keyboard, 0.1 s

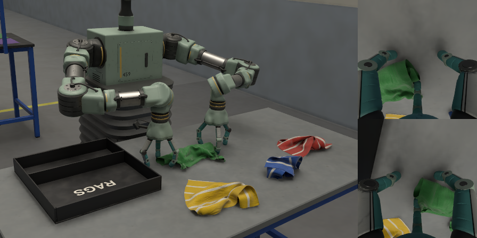R -44 640 1333, 0 100 0, 81 0 59, 77, tips 0 -46 147, 41 23 146, -40 23 146. L 162 640 1489, 0 100 0, 80 0 59, 92, tips 0 54 147, 47 -27 147, -47 -26 146. Base. Camera 655, 1 34 94, 100 -4 0

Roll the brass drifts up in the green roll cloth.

R> d3 w2 L> a2 s2 index 0 -1 0
